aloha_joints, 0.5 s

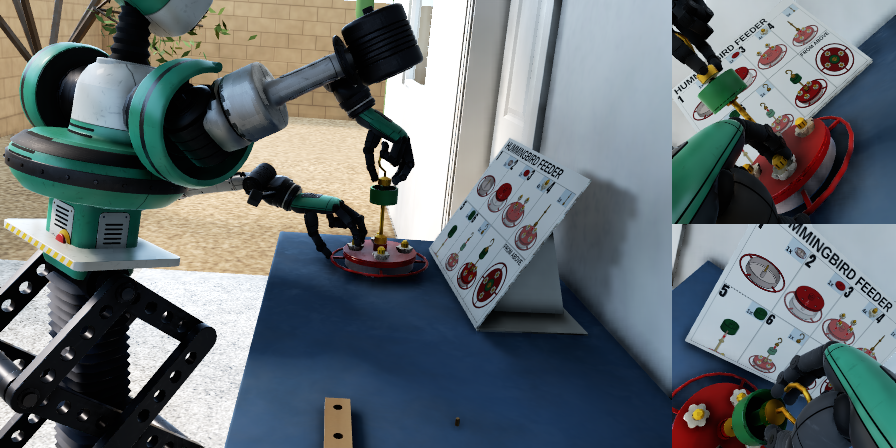R joints 145 50 -127 121 80 -93 114, 476 -240 193, 0 -2 -100, 61 -79 1, 25, tips 13 25 124, 24 65 125, 6 67 126, -10 43 56, -22 42 51. L joints 46 20 -66 110 25 -38 19, 429 -178 39, 25 -45 -86, -41 75 -52, 57, tips 15 -13 124, 24 -84 125, 7 -87 125, -10 -43 56, -22 -42 51. Torso joints 215. Base. Camera -546 -1076 463, 70 66 -27, 70 -71 7
[0.808, 0.357, -1.159, 1.924, 0.438, -0.664, 0.328, 0.60, 0.015, -0.013, 0.124, 0.024, -0.084, 0.125, 0.007, -0.087, 0.125, -0.010, -0.043, 0.056, -0.022, -0.042, 0.051, 2.529, 0.866, -2.210, 2.113, 1.402, -1.620, 1.994, 0.26, 0.013, 0.025, 0.124, 0.024, 0.065, 0.125, 0.006, 0.067, 0.126, -0.010, 0.043, 0.056, -0.022, 0.042, 0.051, 0.215, 0.000, 0.000, 0.000]

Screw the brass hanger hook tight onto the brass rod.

[0.799, 0.356, -1.163, 1.912, 0.431, -0.653, 0.327, 0.44, 0.019, -0.030, 0.122, 0.021, -0.070, 0.124, 0.009, -0.074, 0.123, -0.010, -0.043, 0.056, -0.021, -0.041, 0.051, 2.438, 1.346, -2.074, 2.197, 1.400, -1.100, 0.716, 0.25, 0.013, 0.027, 0.123, 0.024, 0.065, 0.125, 0.006, 0.068, 0.126, -0.010, 0.042, 0.058, -0.022, 0.041, 0.052, 0.214, 0.000, 0.000, 0.000]
